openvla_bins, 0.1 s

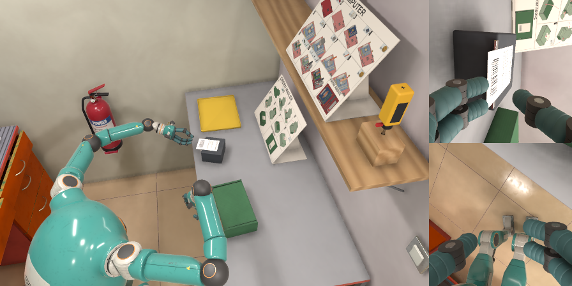R -93 282 1439, -19 48 86, 68 69 -23, 42, tips 0 -30 145, 12 29 147, -12 29 147. L -132 -24 1811, 95 31 10, 28 -61 -74, 21, tips 0 20 146, 12 -19 146, -12 -19 147. Base. Camera 1404, -5 -68 -73

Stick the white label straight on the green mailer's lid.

128 128 128 128 128 128 85 128 128 128 128 128 128 128 128 128 129 129 129 127 131 126 44 128 128 128 128 128 128 128 128 128 128 128 128
